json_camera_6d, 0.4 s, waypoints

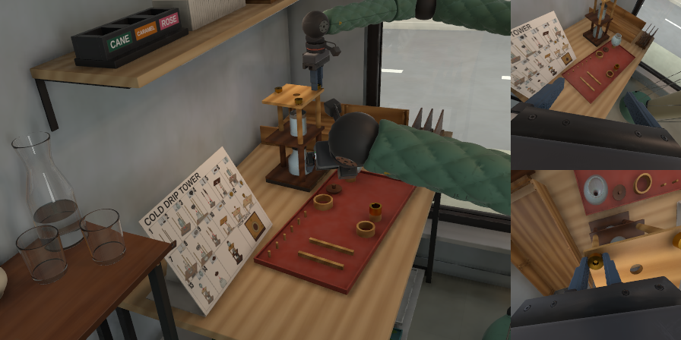R 213 -294 1710, 8 87 49, -55 45 -70, 26. L 171 -12 1014, 4 19 98, 100 -9 -2, 110. Camera 927, -9 -87 -49
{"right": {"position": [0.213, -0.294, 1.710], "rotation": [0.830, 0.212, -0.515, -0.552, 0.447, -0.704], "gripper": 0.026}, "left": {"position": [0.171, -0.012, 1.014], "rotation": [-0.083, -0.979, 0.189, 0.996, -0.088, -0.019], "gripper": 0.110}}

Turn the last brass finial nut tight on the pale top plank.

{"right": {"position": [0.216, -0.294, 1.708], "rotation": [0.090, 0.475, -0.875, -0.992, 0.119, -0.038], "gripper": 0.010}, "left": {"position": [0.172, -0.012, 1.014], "rotation": [-0.084, -0.978, 0.189, 0.996, -0.089, -0.018], "gripper": 0.110}}
